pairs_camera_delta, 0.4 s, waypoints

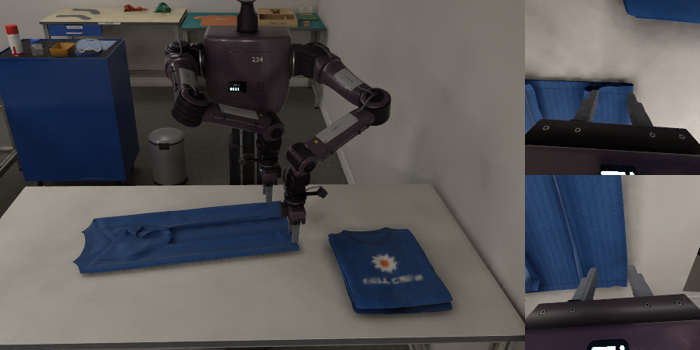R 17 73 1664, -2 87 50, -17 -50 85, 49. L 99 187 1495, -1 87 50, 13 50 -86, 47. Base. Camera 1753, 1 -87 -50

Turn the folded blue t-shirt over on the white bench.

R: position x=+39 y=+16 z=+7 rotation rx=-0.1 ry=+0.1 rz=-0.2 | L: position x=-5 y=+6 z=-3 rotation rx=-0.1 ry=-1.8 rz=-1.0 | base forward=+0 left=+0 turn_left=+0.0
